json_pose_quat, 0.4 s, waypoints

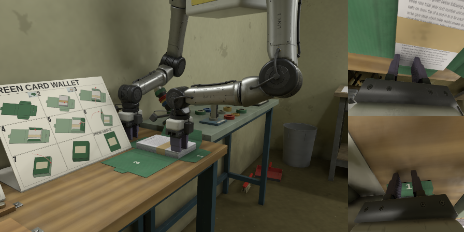R 298 -221 22, 0 -1 -100, -89 -46 0, 26. L 227 36 38, 0 0 -100, -91 -40 0, 30. Base. Camera 737 812 363, -52 -82 -23, -85 53 1
{"right": {"position": [0.298, -0.221, 0.022], "rotation": [0.002, 0.854, -0.520, 0.002], "gripper": 0.026}, "left": {"position": [0.227, 0.036, 0.038], "rotation": [0.000, 0.838, -0.546, 0.000], "gripper": 0.030}, "base": [0.000, 0.000, 0.000]}

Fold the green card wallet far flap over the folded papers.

{"right": {"position": [0.298, -0.221, 0.018]}, "left": {"position": [0.227, 0.036, 0.032]}}
